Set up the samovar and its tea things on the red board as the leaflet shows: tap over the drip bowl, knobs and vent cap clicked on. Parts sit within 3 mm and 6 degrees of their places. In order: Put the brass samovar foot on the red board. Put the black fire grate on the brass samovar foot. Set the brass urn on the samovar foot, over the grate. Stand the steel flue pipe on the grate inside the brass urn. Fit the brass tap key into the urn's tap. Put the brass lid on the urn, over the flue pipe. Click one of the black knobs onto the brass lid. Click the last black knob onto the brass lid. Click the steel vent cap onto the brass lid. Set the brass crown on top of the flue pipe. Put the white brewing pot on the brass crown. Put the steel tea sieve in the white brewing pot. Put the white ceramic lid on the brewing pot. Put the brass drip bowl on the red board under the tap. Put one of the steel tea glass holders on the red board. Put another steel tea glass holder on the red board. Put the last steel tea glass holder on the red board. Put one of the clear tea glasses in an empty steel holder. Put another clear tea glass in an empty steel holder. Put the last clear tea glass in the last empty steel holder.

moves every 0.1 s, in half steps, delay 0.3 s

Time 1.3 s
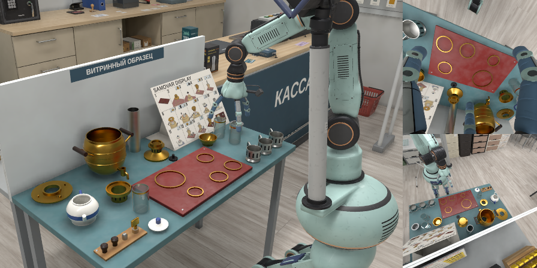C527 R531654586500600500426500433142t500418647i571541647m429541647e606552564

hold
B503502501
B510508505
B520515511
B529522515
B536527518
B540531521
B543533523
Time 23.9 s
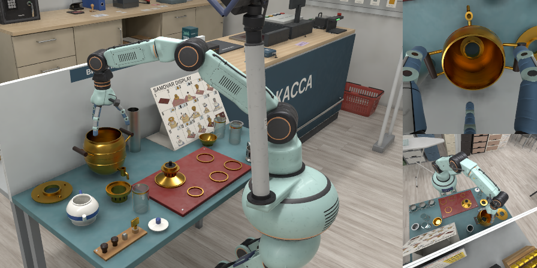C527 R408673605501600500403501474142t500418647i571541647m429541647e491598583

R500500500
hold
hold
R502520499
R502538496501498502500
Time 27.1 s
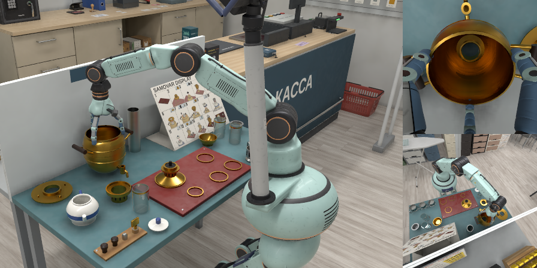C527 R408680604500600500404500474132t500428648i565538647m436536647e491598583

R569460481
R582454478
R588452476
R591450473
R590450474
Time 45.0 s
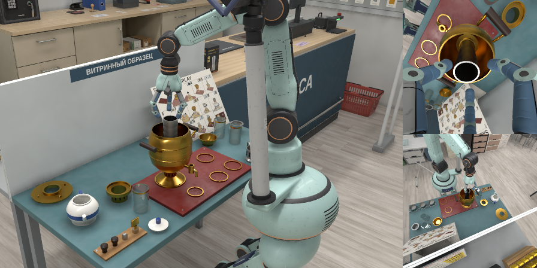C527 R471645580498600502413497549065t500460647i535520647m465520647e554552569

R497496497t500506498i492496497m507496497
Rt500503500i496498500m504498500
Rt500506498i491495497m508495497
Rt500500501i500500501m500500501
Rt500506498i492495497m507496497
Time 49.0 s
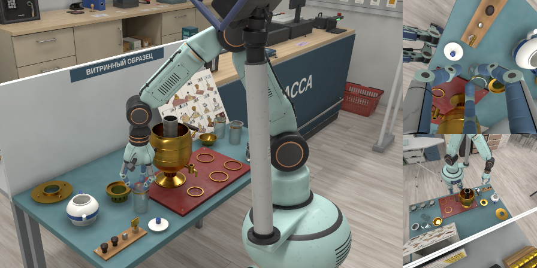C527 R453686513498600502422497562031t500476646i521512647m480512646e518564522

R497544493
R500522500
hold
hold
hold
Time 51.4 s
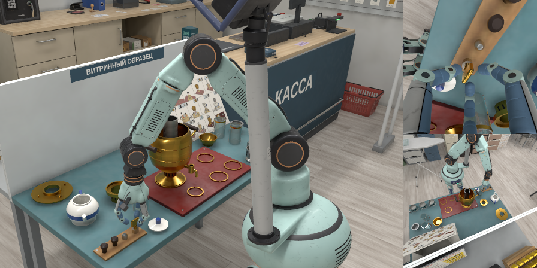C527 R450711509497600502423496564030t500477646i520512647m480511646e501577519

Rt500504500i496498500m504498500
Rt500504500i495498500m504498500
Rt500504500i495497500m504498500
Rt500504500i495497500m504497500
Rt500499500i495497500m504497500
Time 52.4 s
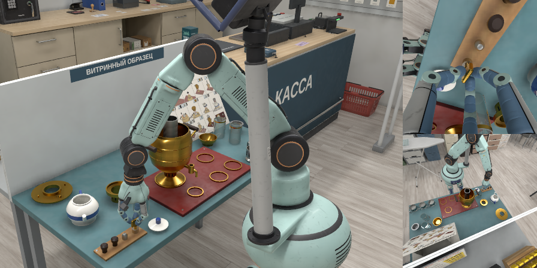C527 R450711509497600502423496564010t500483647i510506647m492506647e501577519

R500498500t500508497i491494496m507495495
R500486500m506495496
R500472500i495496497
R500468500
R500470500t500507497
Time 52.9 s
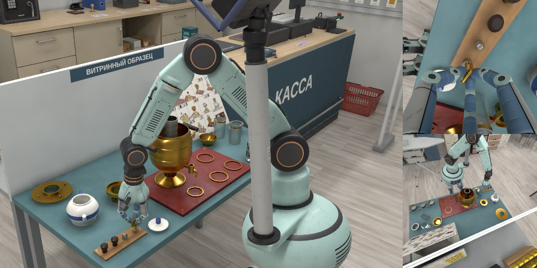C527 R450710509497600502423496564005t500484646i507505646m494504646e501576519

R500482500
hold
hold
R503490507
R510478515i496495497m505494496
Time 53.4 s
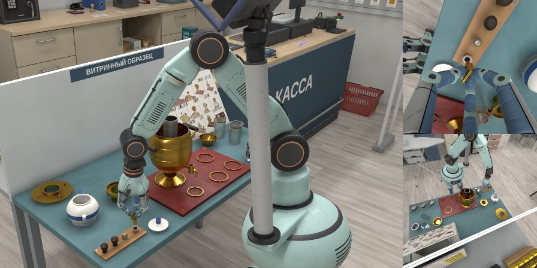C527 R450704509497600502423496564005t500485646i507505645m494504646e505573519

R524470530
R533466545
R542458559
R548452566
R551450570500500497500m504494497
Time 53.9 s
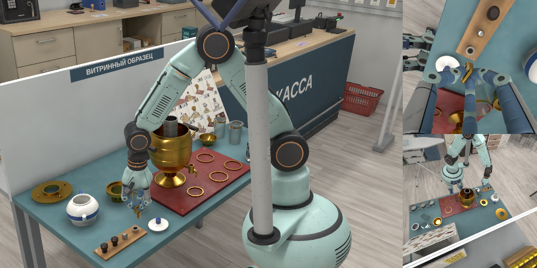C527 R455698515496600502423496564005t500484647i507505645m494504646e512568522

R552450571
R552450571502500499500
R553450570
R553450573
R554452574
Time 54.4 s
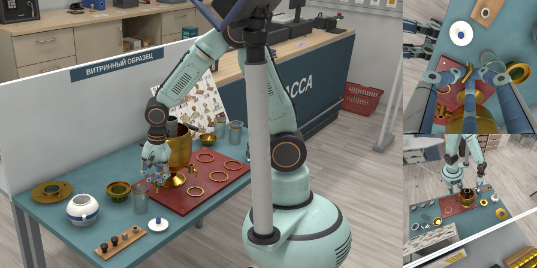C527 R469684534497600502423496564005t500484647i507504645m494504646e531558528

R556466576
R554476577
R553486573
R548496566
R538510554
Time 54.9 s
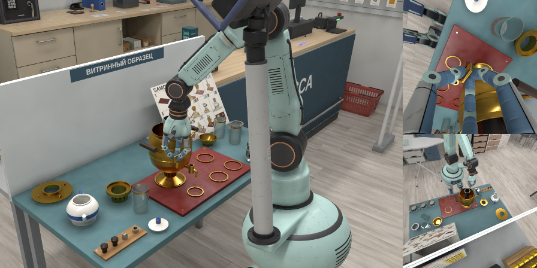C527 R484673555496600502423496564005t500484647i507504645m494504646e547553528

R528522542
R516530523502498499500
R508532509i497495498m503494497
R503520503
hold
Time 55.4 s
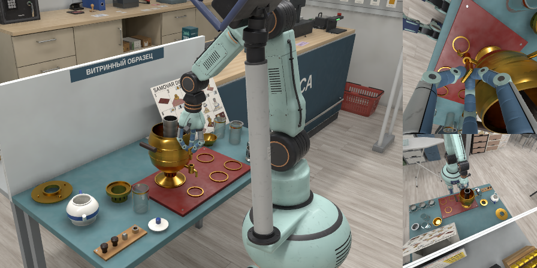C527 R494677568497600502423496564005t500484647i507504645m494504646e547554530

hold
R499504498502496499500
R497510500500492500500
R498512501
R500512500
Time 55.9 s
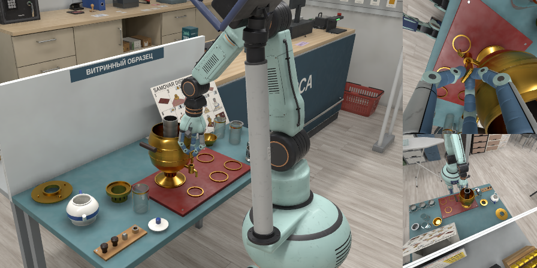C527 R494680568497600503422496562005t500484647i507504646m494504646e545554531

R500510500501500502500
R500510503503500503500
R500512503504500505500
R500512503505500506500
R500512500508500509500
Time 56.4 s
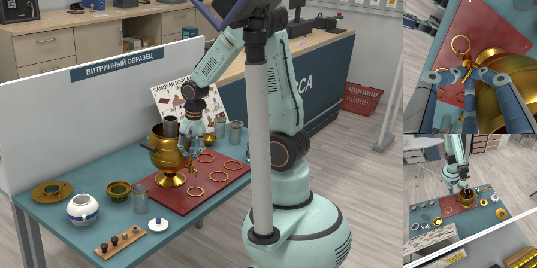C527 R494683568496600503421495561005t500484647i507504646m494504646e543555533

R502512499509500511500
R502514499506500508500
R500514500
hold
hold
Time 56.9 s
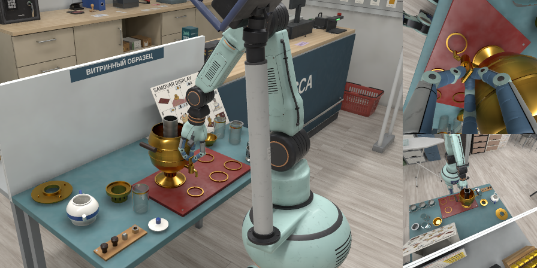C527 R494687569488599509421485560005t500484647i507504646m494504646e544555532

R500502500t500508496i498494497m503495497
R500502500
Rt500506497i498495498m503496498
Rt500502500i499498500m501499500
R502502499t500499500i501501500m499500500
Rt500497500i503501500m497501500
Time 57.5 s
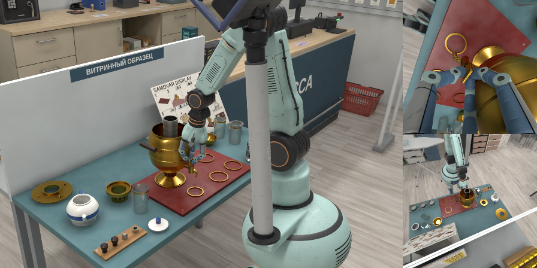C527 R494688569488599509421485560005t500484646i507505646m494504646e543555533

R502498499t500495500i505502500m495502500
R503480497
R505460496t500499500m497501500
R505446496t500502500i502500500
R501442494i503502500m496502500
R493456485502496499500m496502500
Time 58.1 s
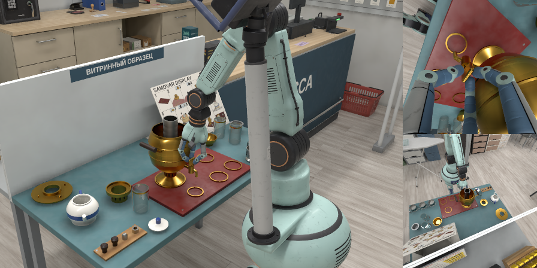C527 R494685568488599509421485560016t500479647i512507646m489507647e547554530

R486474473500494497500m496502500
R478494456499492498500i502501500
R470508440499488498500
R463514425499484496500
R454514414499482496500i500500501
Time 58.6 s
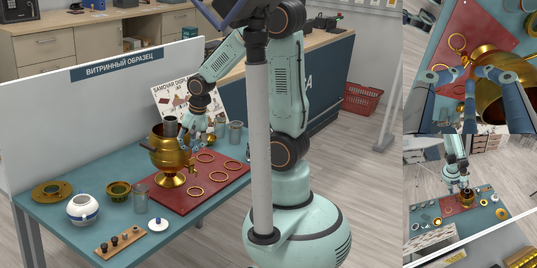C527 R493673563489599509419485557020t500481647i515509646m485509646e555552525

R445516416499480496500
R437520425497476497500t500494500i506503500m494503500
R421524443497472497500t500482500i516509500m484509500
R409524463496470495500t500471500i525514500m475515500
R404526489498470494500i521512500
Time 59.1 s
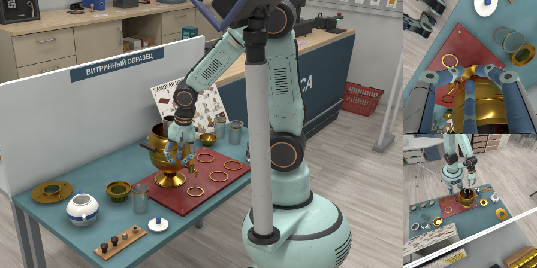C527 R480677542492599508411489543021t500481647i516510647m484509646e545554527

R403526514497470497500m487508500
R403524529497472497500
R405522538497472497500
R406524539497472497500
R407524541497474497500
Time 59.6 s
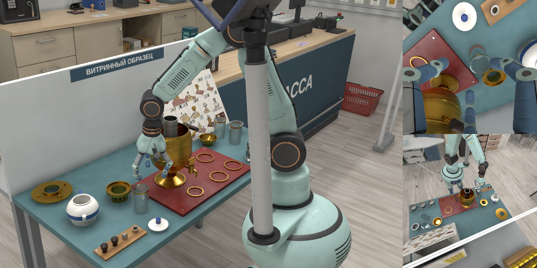C527 R455684538495600505402494517080t500452647i541524647m459524647e520564530

R407524541499474498500
R409522537499474498500
R412522537499474498500
R421520535499476498500
R442514523499482498500
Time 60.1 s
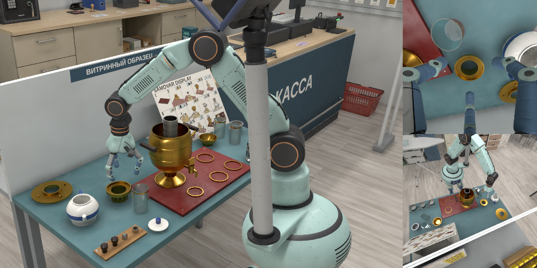C527 R430690548499600501400499491082t500451647i542524647m458525647e500580536

R461510516500490500500
R482504509501496502500
R495502504
hold
R500500500
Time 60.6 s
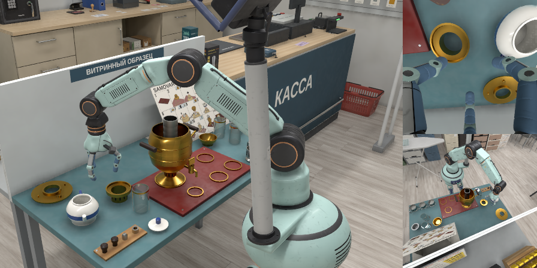C527 R414694555501600499403501475082t500451647i542524647m458525647e490594538

B501500500
B507505500
B518512501
B529520501
B537526501
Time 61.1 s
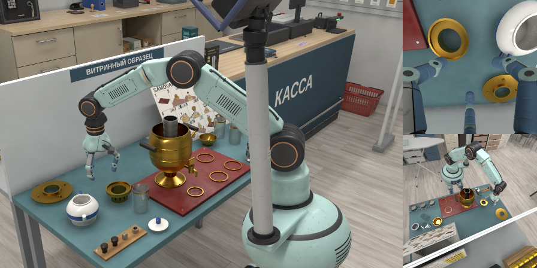C527 R413694556500600500403500474082t500451647i542524647m458525647e489594539

B540529502
B538527502
B532523502
B522516501
B510507500
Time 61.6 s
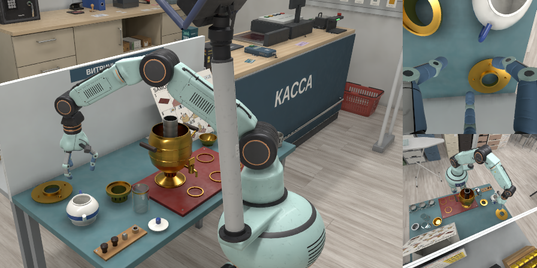C527 R388695557500600500403500474082t500451647i542524647m458525647e465594540

hold
hold
hold
hold
hold
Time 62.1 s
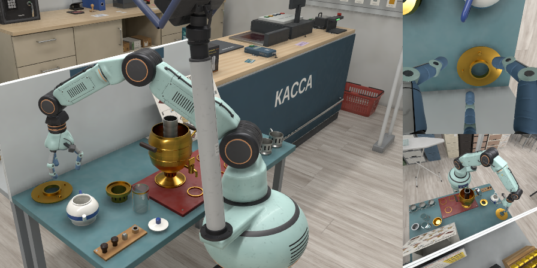C527 R382694557500600500403500474082t500451647i542524647m458525647e458594541

hold
R487512503
R469526507
R453538512
R444546514
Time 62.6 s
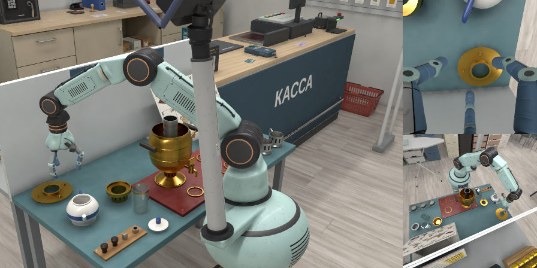C527 R380695557500600500403500474082t500451647i542524647m458525647e457595541

R450550512
R463546509
R477540506500500503500
R491532502
R498518501
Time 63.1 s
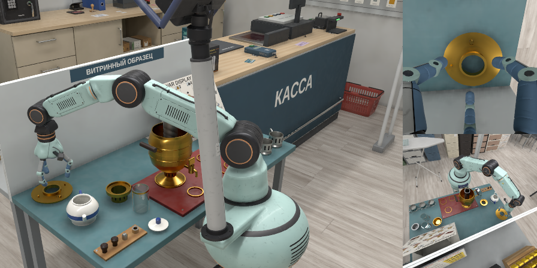C527 R368707560501600500403501474082t500451647i542524647m458525647e447616542

R500504500
hold
hold
R500516500t500503500i496498500m504498500
R498532501t500511499i487492498m513492498
R498536501t500505500i496497500m504497500
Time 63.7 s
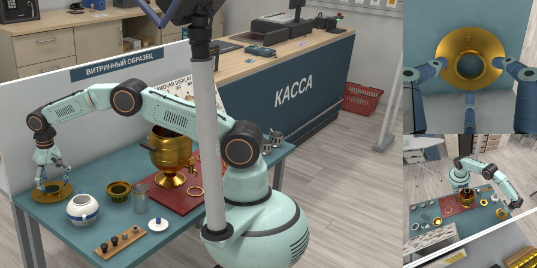C527 R367712561500600499403500474082t500451647i542524647m458525647e446619542

R500528500t500505500i496498500m504497500
R502516499t500504500i497498501m503498501
Rt500505500i500500501
Rt500502500i498499500m502499500
Rt500512497i484491495m516491495
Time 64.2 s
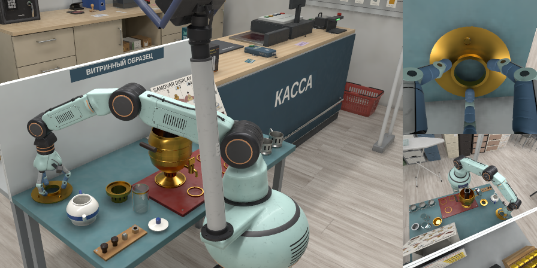C527 R367719561500600499403500474066t500459647i535521646m465520646e445624543

Rt500522493i471483488m528484488
Rt500528490i465480483m534480483
R500498500m534481484
R500482500i467481484
R500466500
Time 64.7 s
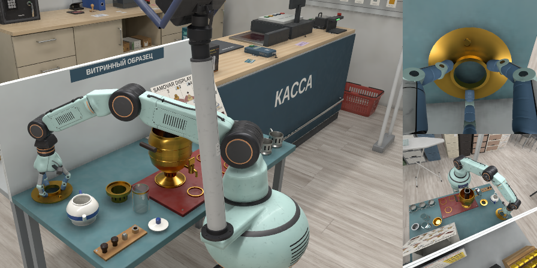C527 R367719561500600500403500474061t500462646i533520646m467519646e445623543

R503462500
R507462502
R523458507
R542456510
R560442514
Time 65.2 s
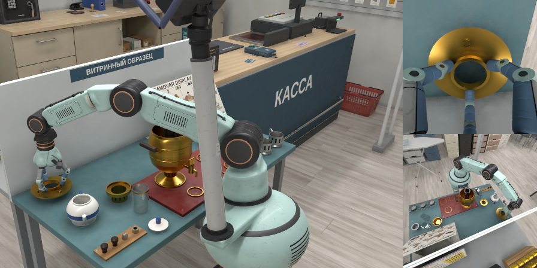C527 R367712561500600500403500474060t500462646i534519646m467519646e447618542

R572434516
R579428519499498498500
R582426519
R579426519
R579426519
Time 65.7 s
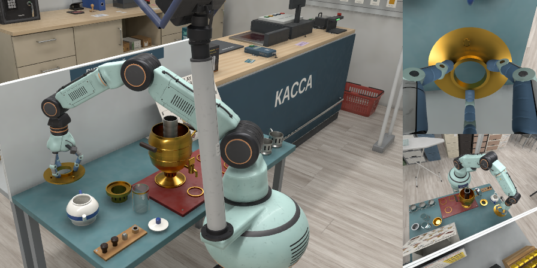C527 R384696565499600499404499473060t500462646i534519646m468519646e459593544

R579428519
R579428519
R581426517
R579426519
R579428519
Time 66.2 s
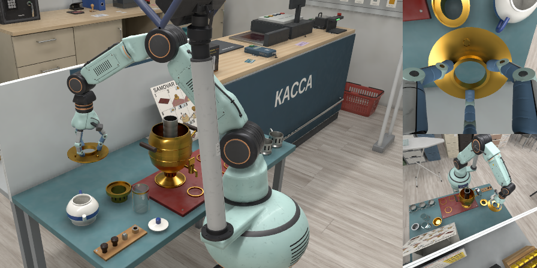C527 R406676570499600499404499473060t500462646i534519646m468519646e479573544

R580426520
R580428520
R579430519
R583438521500498500500
R592446521
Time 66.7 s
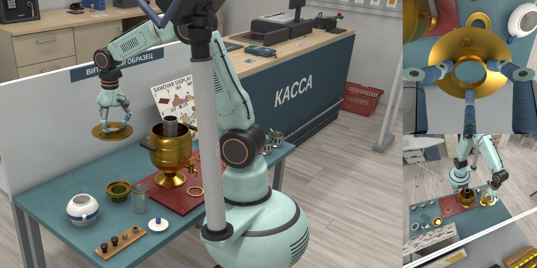C527 R428656575499600499404499473060t500462646i534519646m468519646e500559539

R596462523
R601472524
R601484524500500497500
R598494524
R582498522
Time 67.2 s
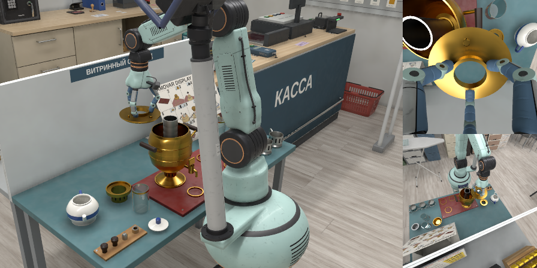C527 R453644580498600499404498472060t500462646i534519646m468519646e519552530

R561502515
R539510510
R519518505
R508514504
hold
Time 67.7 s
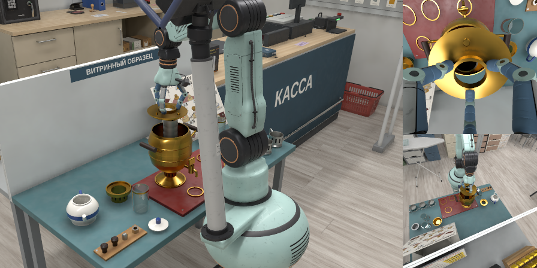C527 R473644585499600499404498472060t500462646i534519646m468519646e526551522

Ri466482484m532480484
hold
R499500498
R499508498
R500518497502502499500
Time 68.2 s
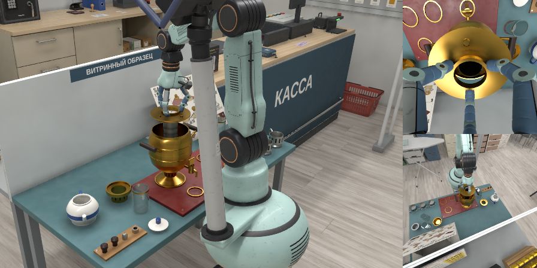C527 R474646585499600499404499472060t500462646i533519646m467519646e526551523

R500520497502504499500
R500516500
R500524500
R500534500
R500536500
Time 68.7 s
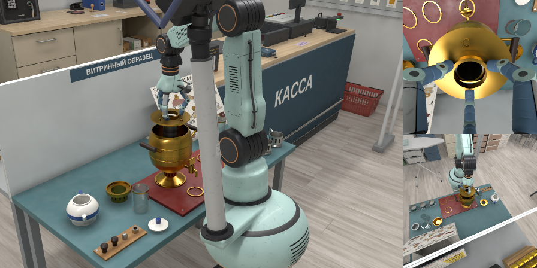C527 R474650585500600500404500474060t500462646i533519646m467518646e525551524

R500538500
R500530500
R500524500
R502512499
hold
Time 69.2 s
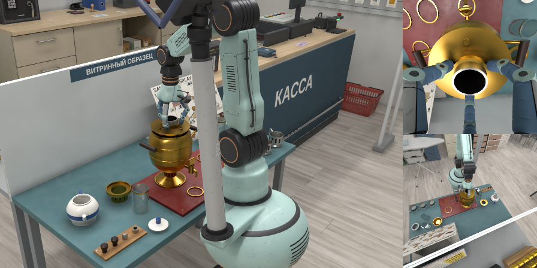C527 R474660585500600500404500474060t500462646i533519646m467518646e522552528

hold
hold
R500500500t500514496i482490494m518490494
Rt500501500i499500500m501500500
Rt500498500i502501500m498501500
Rt500496500i503502500m497502500
hold
Rt500498500i502501500m498501500
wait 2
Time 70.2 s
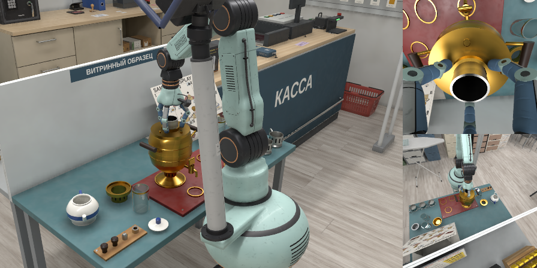C527 R474662585500600500404500474069t500457646i537521646m463521646e521552528

R500488500t500497500i504502500m497502500
R500468500i505502500
R500450500i502501500
R500442500
R497448497t500512500i490494500m510494500
R494466489
R487484472499502498500t500512500i490494500m510494500
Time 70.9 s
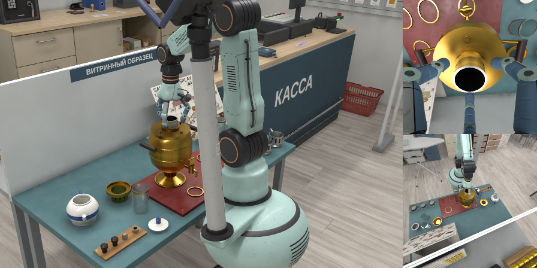C527 R474653585500600500404500474076t500455646i540523646m461522646e525551524

R478494451500506500500t500505500i490494500m509495500
R472500430498508501500t500504500i496498500m504498500
R466502412498510501500t500504500i496498500m504498500
R459508404498510501500t500503499i497498499m503498499
R458518400498510501500t500511497i486492495m514492495
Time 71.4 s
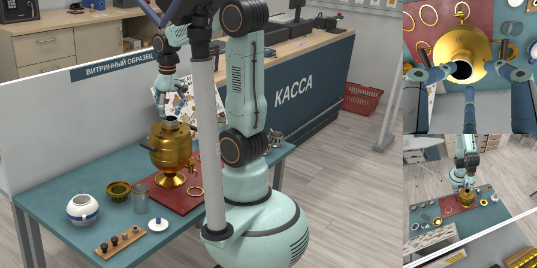C527 R471647577500600501403500477046t500468646i527515646m473515646e530551520

R458530403498512501500t500504499i496498499m505497499
R462540408497510500500t500510497i488493496m512493495
R463552412497510500500t500495502i506503503m493504503
R464560416497510503500
R465564415497510503500i508505503
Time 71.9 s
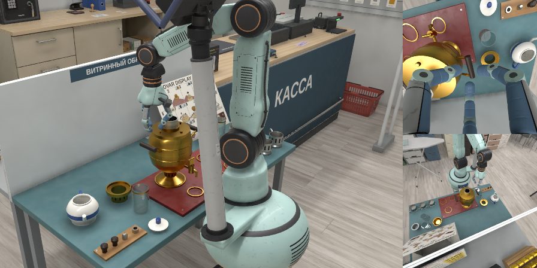C527 R459652550500600501401500487027t500477645i518511644m483510644e533551524

R465564418498508501500
R465566418498508501500m499501500
R465566418497510503500
R467566417497510503500
R465566418498508501500
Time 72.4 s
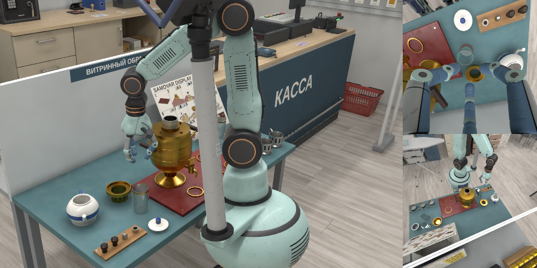C527 R450668527501600501400501495039t500473646i523514646m476513647e516553528

R465564418497508500500
R466564419496510501500
R466564419497510503500
R465566418498508501500
R470560427498508501500
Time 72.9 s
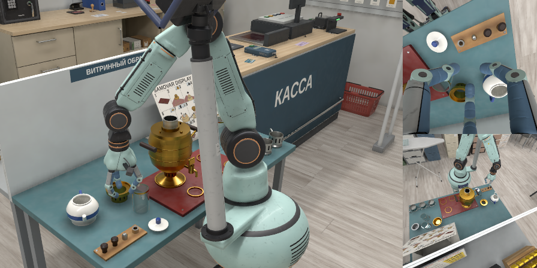C527 R440686505501600501400501504039t500473646i524514646m476514646e493560521

R475556440498506501500
R484548461498504501500
R492542481
R497532493
hold
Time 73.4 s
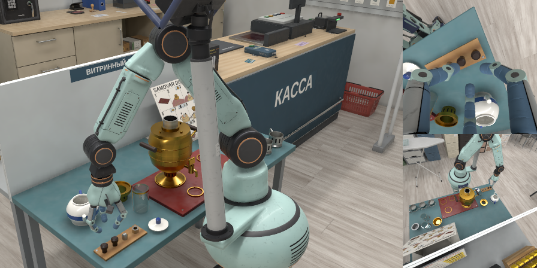C527 R432702485501600501401501512039t500473646i524514646m476514646e476570510

hold
hold
R498520501t500502499i497498499m503498499
R498540501500502500500t500510496i488493495m512493495
R498542501t500504500i496498500m504498500
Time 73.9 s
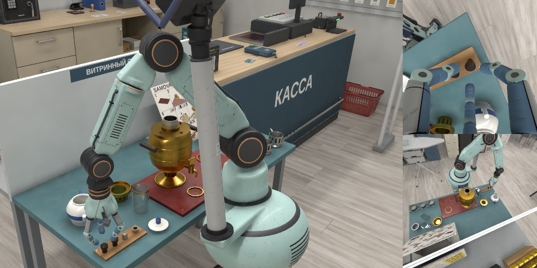C527 R431708484500600500401500512039t500473646i524514646m476514646e474573509

R500532500i499499502m501499502
R500518500t500500503i501500503m499500503
R500506500498500501500t500503501i498498501m502499501
Rt500505500i495497500m505498500
Rt500506500i495497500m505497500
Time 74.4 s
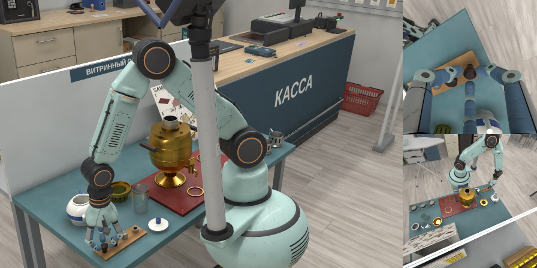C527 R431716484500600500401500513028t500477646i519511646m481511646e468578507

Rt500505500i495498500m505497500
Rt500506497i491495495m509495495
Rt500516491i479488486m520488486
R502502499t500524485i469482476m530482476
Rt500525485i470482476m531483476
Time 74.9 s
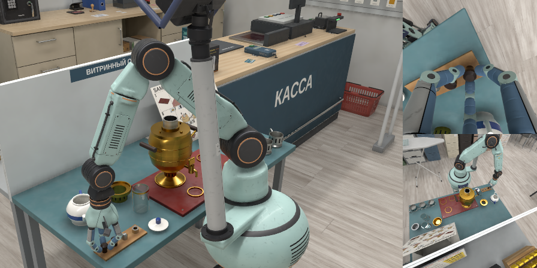C527 R431716484500600499401500513020t500482648i515509648m485509648e468578507

hold
hold
hold
R500496500
R500482500
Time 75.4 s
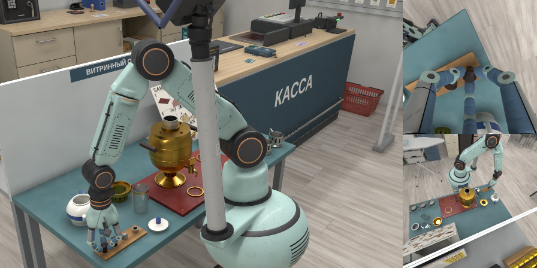C527 R431717484500600499401500513016t500484646i513508646m486508646e468578507

R500464500
R501440502
R501424504
R504428515
R511438530
R518448552
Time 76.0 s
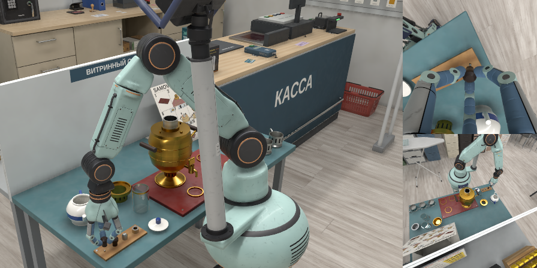C527 R431706484500600499401500513016t500484646i513508646m486508646e476570510

R525458567
R531458580502500499500
R533454589i471481477m531485477
R534454591
R535454592502498499500
